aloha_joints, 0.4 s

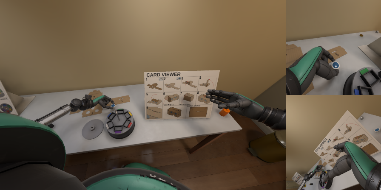R joints -4 36 13 115 101 -62 44, 436 -191 285, -6 99 -8, 96 4 -29, 96, tips 15 -12 123, 21 106 124, 4 106 125, -13 107 122, -28 104 102. L joints -17 57 -1 92 109 -29 -6, 437 358 42, 15 -69 -71, -97 -23 1, 16, tips 15 -24 124, 15 -66 126, 6 -44 64, -10 -41 57, -22 -41 52. Torso joints 315. Base. Camera 104 23 591, 65 20 -73, 28 -96 -2
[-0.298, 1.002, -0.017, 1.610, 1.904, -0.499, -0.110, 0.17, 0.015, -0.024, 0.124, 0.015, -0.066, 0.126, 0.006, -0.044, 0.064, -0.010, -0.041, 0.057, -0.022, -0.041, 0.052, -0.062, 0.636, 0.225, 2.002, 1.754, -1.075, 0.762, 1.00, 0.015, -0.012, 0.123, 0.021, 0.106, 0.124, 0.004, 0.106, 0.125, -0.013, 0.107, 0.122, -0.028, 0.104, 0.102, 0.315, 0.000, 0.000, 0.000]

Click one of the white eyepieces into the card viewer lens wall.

[-0.730, 1.406, 0.075, 1.827, 1.823, 0.049, 0.452, 0.01, 0.016, -0.033, 0.122, 0.016, -0.056, 0.123, 0.006, -0.045, 0.065, -0.011, -0.043, 0.057, -0.021, -0.041, 0.052, -0.059, 0.636, 0.222, 1.999, 1.753, -1.075, 0.762, 1.00, 0.015, -0.012, 0.123, 0.021, 0.106, 0.124, 0.004, 0.106, 0.125, -0.013, 0.107, 0.122, -0.028, 0.104, 0.102, 0.316, 0.000, 0.000, 0.000]
